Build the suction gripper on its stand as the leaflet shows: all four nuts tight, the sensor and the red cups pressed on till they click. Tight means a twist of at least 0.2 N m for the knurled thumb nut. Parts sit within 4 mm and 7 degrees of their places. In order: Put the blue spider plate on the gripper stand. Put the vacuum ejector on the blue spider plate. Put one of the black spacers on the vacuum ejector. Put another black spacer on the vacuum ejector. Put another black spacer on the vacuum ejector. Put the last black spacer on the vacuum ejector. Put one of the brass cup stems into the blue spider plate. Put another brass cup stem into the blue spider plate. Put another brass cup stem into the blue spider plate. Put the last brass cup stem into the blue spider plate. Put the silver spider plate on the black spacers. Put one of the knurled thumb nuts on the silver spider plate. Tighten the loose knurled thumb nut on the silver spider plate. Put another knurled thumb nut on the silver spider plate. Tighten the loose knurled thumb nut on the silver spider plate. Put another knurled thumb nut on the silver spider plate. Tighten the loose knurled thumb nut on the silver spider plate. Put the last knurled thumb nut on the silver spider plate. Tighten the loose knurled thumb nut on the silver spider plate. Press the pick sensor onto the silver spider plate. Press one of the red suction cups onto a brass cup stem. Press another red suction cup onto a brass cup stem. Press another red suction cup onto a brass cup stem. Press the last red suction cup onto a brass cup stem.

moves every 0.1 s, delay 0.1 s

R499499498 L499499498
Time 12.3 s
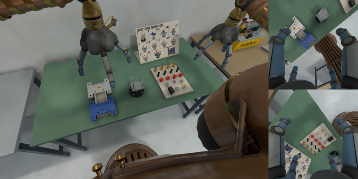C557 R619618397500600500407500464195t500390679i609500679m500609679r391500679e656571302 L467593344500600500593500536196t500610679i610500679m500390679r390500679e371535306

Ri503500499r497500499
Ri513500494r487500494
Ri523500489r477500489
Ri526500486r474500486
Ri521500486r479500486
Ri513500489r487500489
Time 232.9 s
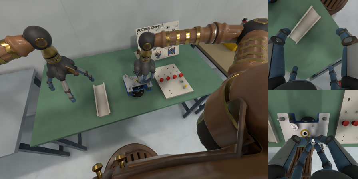C557 R514650370500600500588500453017t500482679i519500679m500518678r482500679e616563356 L411632348500600500530500405196t500610679i610500679m500390679r391500679e339566272

R501503499500541500500
R501503499500547500500t500499501
R500503499500548500500m500501501e499508501
R500503499500548500500
R500503499500547500500t500499500r499499500
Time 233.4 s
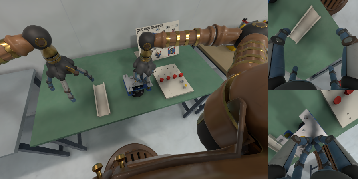C556 R514650370500600500530500405018t500482679i519500679m501519679r482501679e617566356 L411632348500600500530500405196t500610679i610500679m500390679r391500679e339565272

R501503499500547500500t500499500
R501503499500548500500m499500501e499510500
R500503499500548500500i499501500
R500503499500547500500e499511500
R500503499500547500500m498500500
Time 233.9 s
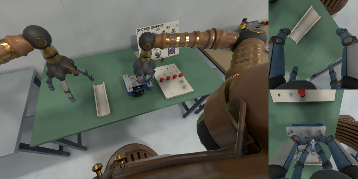C556 R514650370500600500445500417019t500480679i519499679m501519679r481500679e617571355 L411632348500600500530500405196t500610679i610500679m500390679r391500679e339565272

R500503499500548500500i499502500e499511500
R500502499500548500500t500501500
R500502499500548500500
R500503499500548500500e498511500
R501502499500547500500i499502500r500499501
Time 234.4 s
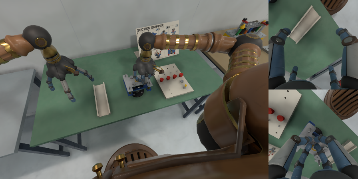C556 R514650370500600500400500492019t500480679i519500679m500519679r481500679e617577354 L411632348500600500530500405196t500610679i610500679m500390679r391500679e339565272

R501502499500547500500
R500503499500548500500e499514499
R500503499500548500500r501499500
R500502500500548500500t500501499e499512499
R500502500500548500500t500502499m499499499r502500499
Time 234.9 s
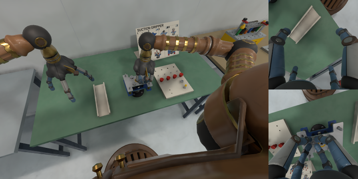C556 R514650370500600500431500573019t500481679i519500679m500520679r480499680e617582354 L411632348500600500530500405196t500610679i610500679m500390679r391500679e339565272

R501503499500548500500
R501502499500547500500m499498499r502500499e498514498
R501502499500547500500i499501499
R500502499500548500500r503500499e497515498
R501502499500548500500i498501499
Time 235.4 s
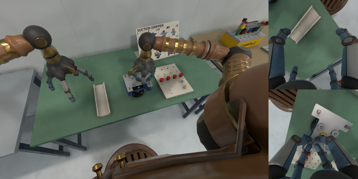C556 R514651370500600500514500599019t500481679i519500679m500520679r480500679e616589352 L411632348500600500530500405196t500610679i610500679m500390679r391500679e339565272

R501502499500548500500m500497499e497516497
R500502499500548500500
R500502499501549500500e497517497
R501502499501542500500r503500498
R501502499500523500500
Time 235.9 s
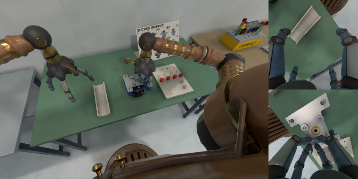C556 R514651370500600500586500551019t500481679i519500679m500520679r481500679e615598351 L411632348500600500530500405196t500610679i610500679m500390679r391500679e339565272

Rt500502499m499497499
hold
Ri497501499m499496499
R501500499r504500499e499496502
R501496499e501488504
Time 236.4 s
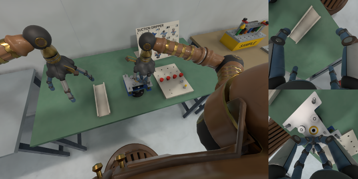C556 R514651370500600500591500541019t500481679i519500679m500519679r481500679e615600350 L411632348500600500530500405196t500610679i610500679m500390679r391500679e339565272

R500494499500495500500e501478507
R500496499500480500500i498500499e502475507
R500498499500467500500t500499500i501499500m500501500r499500500e501481505
R500499499500461500500t500499501r498500501
R501499499500457500500m501502501r497500501
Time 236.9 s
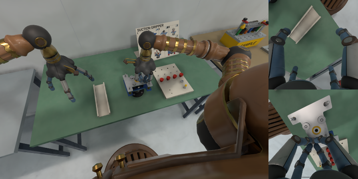C557 R514649370500600500571500570015t500482678i517500678m499517678r484500678e616590352 L411632348500600500530500405196t500610679i610500679m500390679r391500679e339565272

R501499499500454500500e502488502
R500499499500453500500
R500499499500453500500m500501500
R500499499500453500500e499489503
R500499499500453500500
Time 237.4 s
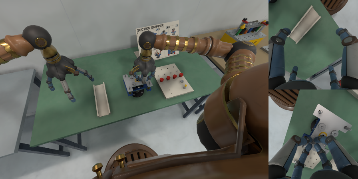C557 R514649370500600500490500600017t500482679i518500678m500518679r481500679e617584353 L411632348500600500530500405196t500610679i610500679m500390679r391500679e339565272

R500499499500453500500e498489503
R500499499500453500500
R500499499500453500500
R500500498500453500500e497490503
R500500499500453500500
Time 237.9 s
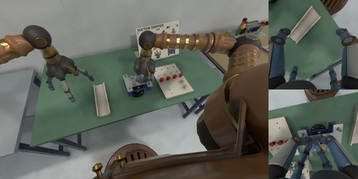C557 R514649370500600500415500553018t500482679i518500678m500519679r481500679e617578354 L411632348500600500530500405196t500610679i610500679m500390679r391500679e339565272

R500499499500453500500
R500499499500454500500e499492502
R500499499501453500500
R500499499501453500500
R500499498500453500500e498492502
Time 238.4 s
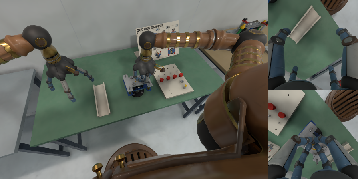C557 R514649370500600500406500466018t500482679i518500678m500519679r481500679e617573354 L411632348500600500530500405196t500610679i610500679m500390679r391500679e339565272

R500499498500453499500
R500499499501453500500
R500499499500453500500e498493502
R500499499500453500500
R500499499500453500500
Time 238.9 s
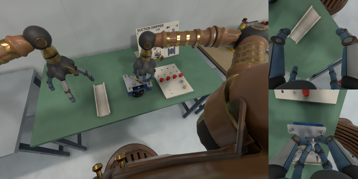C557 R514649370500600500470500405018t500482679i518500678m500519679r481500679e617568355 L411632348500600500530500405196t500610679i610500679m500390679r391500679e339565272

R500500499500453500500e498493502
R500500499501453500500
R500499499501453500500
R500500498500458500500
R500504499500475500500
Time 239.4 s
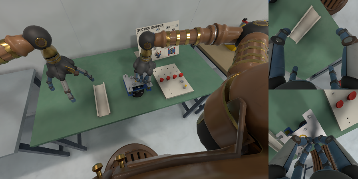C557 R514649370500600500556500417018t500482679i518500678m500519679r481500679e617565355 L411632348500600500530500405196t500610679i610500679m500390679r391500679e339565272

R500507499500497500500
R500505499500522500500e499506501
R500505499500540500500t500499500i501500501e499508501
R500505499500547500500e499508501
R501504499500548500500
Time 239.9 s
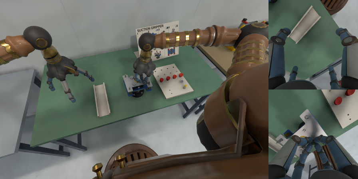C556 R514651371500600500532500405018t500482679i519500678m501519679r481501679e616566356 L411632348500600500530500405196t500610679i610500679m500390679r391500679e339565272

R500504499500548500500r500499500
R500504499500548500500m499499500
R500504499500548500500e500512500
R501504499500548500500m498499500r500498501e500508500
R501504499500548500500e498512500
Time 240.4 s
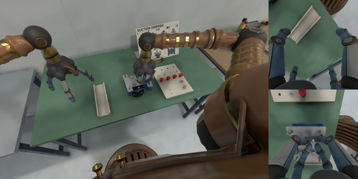C556 R514651370500600500446500416018t500481679i519500679m501519679r481501679e617571355 L411632348500600500530500405196t500610679i610500679m500390679r391500679e339566272

R500504499500548500500e499512500
R500504499500548500500e499512500
R501504499500548500500i500501501e500514499
R501504499500549500500e499515499
R500504499500549500500r500499500e500514499
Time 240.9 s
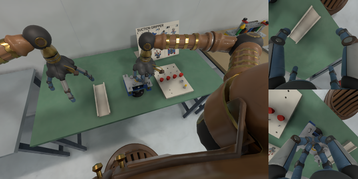C556 R514650370500600501400500491018t500481679i519500679m500519679r481500679e617576355 L411632348500600500530500405196t500610679i610500679m500390679r391500679e339565272

R501504499500548500500m498500500e499513499
R501504499500548500500e500516498
R500504499500548501500i501501500e498516498
R501504499500548500500e499516498
R501504499499548500500e499515498
